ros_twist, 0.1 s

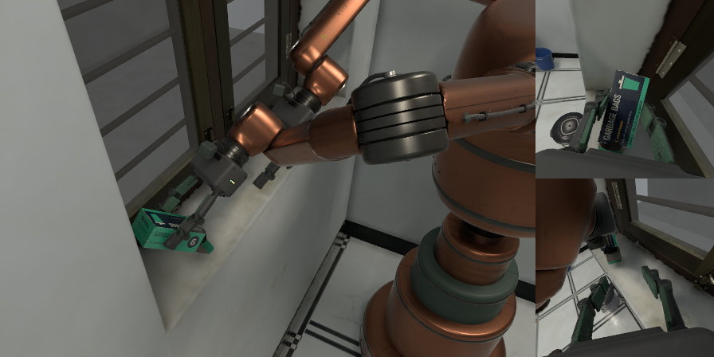R 534 407 128, 35 74 -57, 91 -42 0, 74. L 594 630 123, 35 76 -54, 91 -42 0, 59. Camera 159 1021 718, 36 -67 -65, -88 -47 -1

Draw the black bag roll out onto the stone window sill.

right_twist: {linear: {x: 0.000, y: 0.000, z: 0.000}, angular: {x: 0.00, y: 0.00, z: 0.00}}
right_gripper: {position: 0.073}
left_twist: {linear: {x: 0.000, y: 0.000, z: 0.000}, angular: {x: 0.00, y: 0.00, z: 0.00}}
left_gripper: {position: 0.057}
